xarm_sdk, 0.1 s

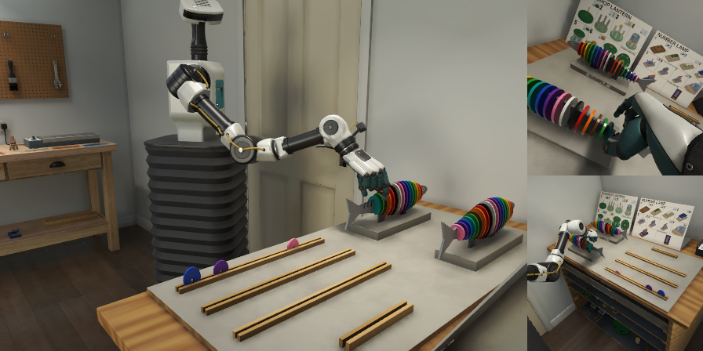R 666 -347 128, 15 16 -97, 81 -59 3, 32, tips 15 14 125, 15 79 125, 7 44 67, -10 41 58, -22 40 52. Base. Camera 653 -1526 439, -25 94 -22, 97 26 -1
arm.set_servo_cartesian([666.3, -347.1, 128.5, 178.3, -12.8, 54.5])
arm.set_gripper_position(285)
arm.move_thumb(14.7, 14.2, 124.5)
arm.move_index(14.7, 78.7, 125.4)
arm.move_middle(6.5, 44.0, 66.9)
arm.move_ring(-9.7, 40.6, 58.4)
arm.move_little(-21.5, 40.0, 52.4)
base.move(0.0, 0.0, 0.0)

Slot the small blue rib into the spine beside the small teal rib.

arm.set_servo_cartesian([653.7, -361.9, 168.7, 178.4, -12.8, 51.3])
arm.set_gripper_position(290)
arm.move_thumb(14.8, 13.5, 124.5)
arm.move_index(14.7, 79.3, 125.5)
arm.move_middle(6.5, 44.0, 72.3)
arm.move_ring(-9.7, 41.0, 62.3)
arm.move_little(-21.6, 39.3, 56.9)
